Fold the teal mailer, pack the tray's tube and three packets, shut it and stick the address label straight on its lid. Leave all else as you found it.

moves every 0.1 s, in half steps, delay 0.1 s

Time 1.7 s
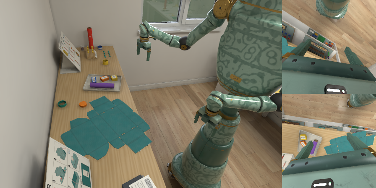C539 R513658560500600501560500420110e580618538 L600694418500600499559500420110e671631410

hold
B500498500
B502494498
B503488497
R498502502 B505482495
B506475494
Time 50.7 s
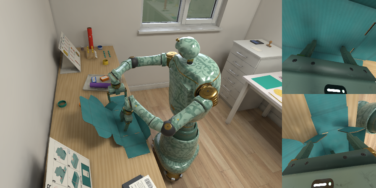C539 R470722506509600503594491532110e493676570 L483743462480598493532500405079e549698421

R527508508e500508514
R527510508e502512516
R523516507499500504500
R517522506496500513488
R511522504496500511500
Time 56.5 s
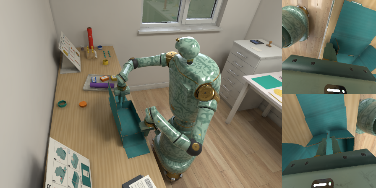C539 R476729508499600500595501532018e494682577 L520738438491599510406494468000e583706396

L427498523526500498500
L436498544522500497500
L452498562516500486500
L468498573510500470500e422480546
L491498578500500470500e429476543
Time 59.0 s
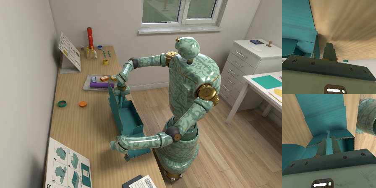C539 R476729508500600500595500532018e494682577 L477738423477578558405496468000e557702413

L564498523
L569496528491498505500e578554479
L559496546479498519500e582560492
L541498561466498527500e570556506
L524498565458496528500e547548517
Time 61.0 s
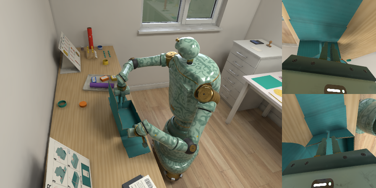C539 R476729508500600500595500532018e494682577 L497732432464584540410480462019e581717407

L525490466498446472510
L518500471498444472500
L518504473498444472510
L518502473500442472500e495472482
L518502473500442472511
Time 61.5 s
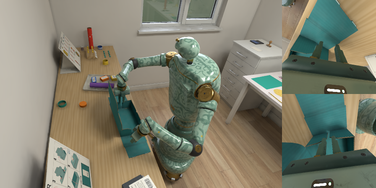C539 R476729508500600500595501532018e494682577 L503730423470593522436498423039e584709398

L517502475500444472500
L516502473498444472510
L516502473498442472500
L518502473498442472510
L518502473500444472500
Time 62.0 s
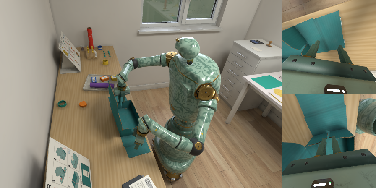C539 R476729508500600500595501532018e494682577 L508731417485598510484507402070e582700393

L519502475500444474500
L512502482499458480500
L505500491
hold
hold
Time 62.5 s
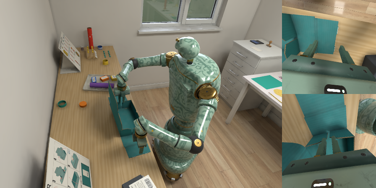C539 R476729508500600500595500532018e494682577 L511731412499600507519507402070e579692391

L501528506500500500500e503524510
L501554510
L501560510
L499544508
L499530506
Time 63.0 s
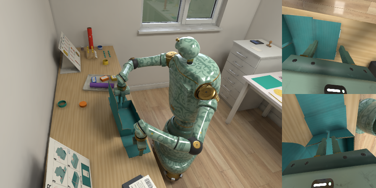C539 R476729508500600500595500532018e494682577 L511741414499600507519507402070e580698393

L498520502
L498510500
hold
hold
L496504511
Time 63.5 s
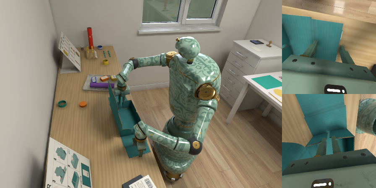C539 R476729508499600500595501532019e494682577 L511744414499600506519506402070e581700394

L492500517
L492498517
L496496513503500504500
L496492513499496520500
L496486511493492537500
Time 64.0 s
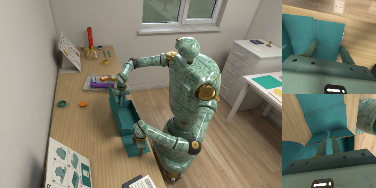C539 R476729508500600500595500532018e494682577 L510743416497600505521506402071e580700395

L493482509491488546500e563528491
L491480509491482548500e560528495
L487476510494474541500e544522500
L486466512495468535500
L484454516498472525500
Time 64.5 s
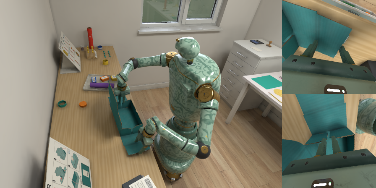C539 R476729508500600500595500532019e494682577 L508738417461592493535507406071e593706393

L485446522502480514496
L484444529509490505500
L487448532516498498500
L493466523527508488500
L500482512535516479500
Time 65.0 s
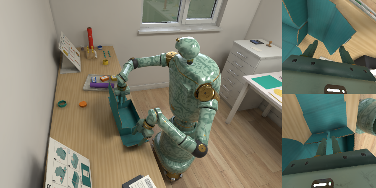C539 R476729508500600500595500532019e494682577 L505725422456590493545515412070e588703393

L505494505539522474462
L506498499536524472460
L505504495532524471474
L505506493528524472472
L503504495517516481500
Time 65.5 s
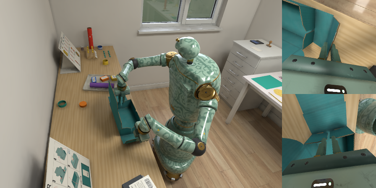C539 R477729508500600500595500532019e494682577 L507725422481594528533533412004e584697391

L501500496503506492500
L499498506482500490500
L494498517463500483500
L493498523453500481500e436464519
L491498524453500483500
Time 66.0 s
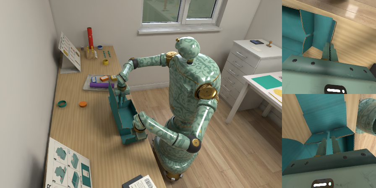C539 R477729508500600500595500532019e494682577 L506725424494598518532519407002e577693393

L491500524455500484500
L491502522453500485500
L489504524453500485500
L489500524456502486500e433440542
L489472524473502492500e452430531
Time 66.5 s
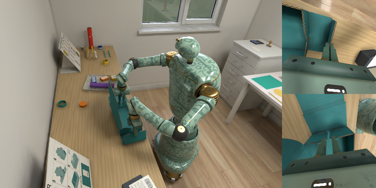C539 R477729508500600500595500532019e494682577 L504725431509597477532475409002e559681401

L490444526490500499500e469422521
L485432537501500504500
L484442545503500504540
L487466534503500504540
L494488515503500504540
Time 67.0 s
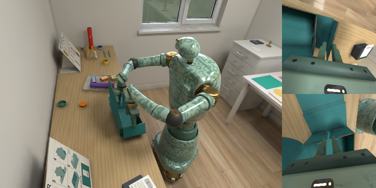C539 R477729508500600500595500532018e494682577 L501712439511595470531468411034e550664408

L498498500500500502528
hold
hold
L500500498504500501517
L504490487525500508500
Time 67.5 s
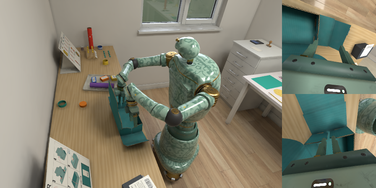C539 R476729508500600500595500532019e494682577 L501712440510595471532469410084e549662409

L510480474547500515513
L515476461557500520500
L515476453557500520507e587560433
L518482443557500520500
L521490438557500520503
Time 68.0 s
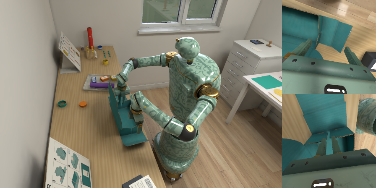C539 R476729508500600500595500532019e494682577 L504706431496599513533514406107e564672394

L518508447559500520500
L511530464559500520500
L502560488557498520500
L497574507554498520500
L497552510534498513500
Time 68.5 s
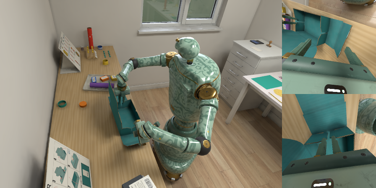C539 R476729508500600500595500532019e494682577 L507714422479577560526564427110e586688387

L499520504
L498502502
hold
hold
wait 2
L498500502
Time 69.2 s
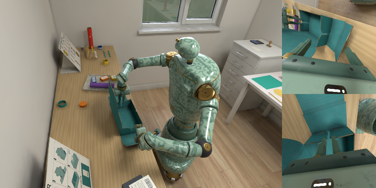C539 R476729508500600500595500532019e494682577 L507718423476570568524572435110e590695388

hold
hold
hold
L505518491498502500493
L509536480498500498485
L512546474498500498500
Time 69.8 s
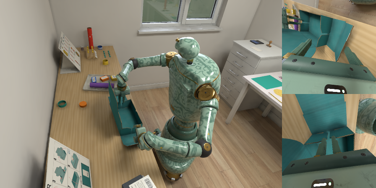C539 R476729508500600500595500532019e494682577 L507719422476570567523571434103e590695388

L511544476496500499472
L506534487
L502520498498500500473
L499510504
L497506505500500500460e497510507
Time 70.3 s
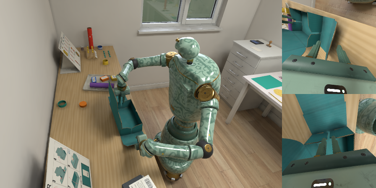C539 R476729508500600500595500532019e494682577 L509729418477571566524570433040e593698388

L499504504
L498502502
hold
L497498505498500498500
L496492513483500492500
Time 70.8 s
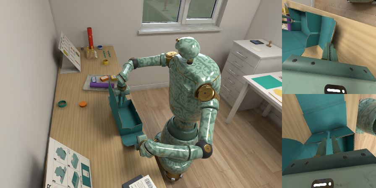C539 R477729508500600500595500532019e494682577 L509730418477572566523570432002e592699389

L493486521463500485500
L490484528455500482500
L490486530455500482500
L488488530455500484500
L489490532455500484500
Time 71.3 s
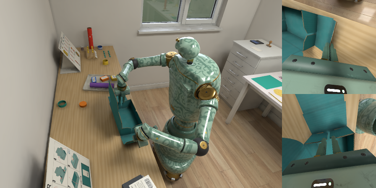C539 R477729508500600500595500532019e494682577 L507727422486591540530542414002e584692389

L489492532455500484500
L489494532455500484500
L489498532453500485500
L489500532453500485500
L489502532456502486500
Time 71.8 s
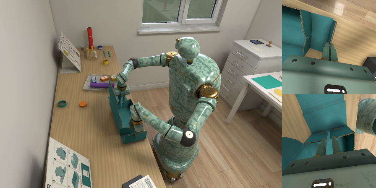C539 R477729508500600500595500532019e494682577 L505725429502600498533497406002e566682395

L489498532458502488500
L489472532473500494500e452458543
L487444534
L484434543
L483442547505502505540
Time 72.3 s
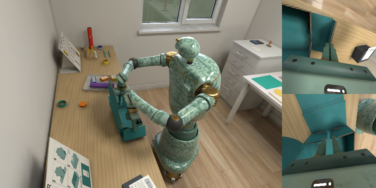C539 R477729508500600500595500532020e494682577 L502720436513594468531466411002e550669407

L487464534505502505540
L494484513503500504540
L498498500500500502528
hold
L500500500
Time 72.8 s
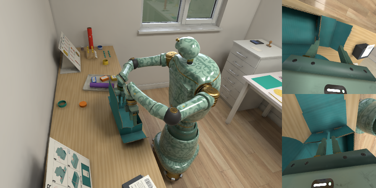C539 R476729508500600500595500532019e494682577 L500712443511595471531469410071e548663411

L502498498504500501517
L504490487523500507500
L508480473545500516513
L514474460557498520500
L515476453559500520507
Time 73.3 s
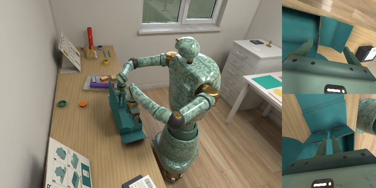C539 R476729508500600500595500532019e494682577 L501710440505599486533486407100e554666403

L518482445557500520500
L521490438558500522503
L518508447558498522500
L511530464557498520500
L503558490557500520500e564582499
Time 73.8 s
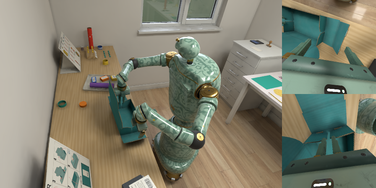C539 R477729508500600500595500532019e494682577 L506706426486591538530540414110e579680388

L497574507555500518500
L497554510534500513500
hold
hold
L500500500500500498500
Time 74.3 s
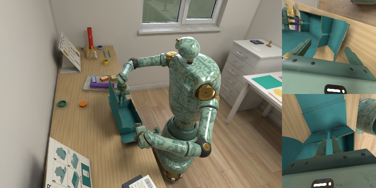C539 R477729508500600500595500532019e494682577 L506718425476569568523572434110e590696388

L500502500
hold
R500512502500500500505
R500510502
R501510504502500500506
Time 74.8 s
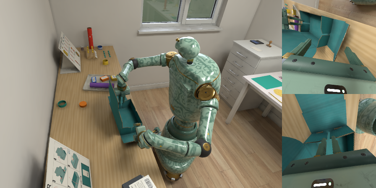C539 R477729508500600499595500532020e494682577 L506718425476570568523572434110e590696388

R501510504 L498500500
R501510504
R501510504
hold
hold
L494518517519500507500
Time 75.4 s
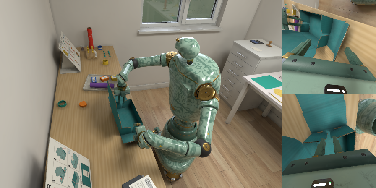C539 R477728508500600500595500532025e494682577 L506718425476570568523572434110e589695388

L489536532539500515500
L485548539549498517500
L485544539545498516500
L485530539532500511500
L487510538517500506500
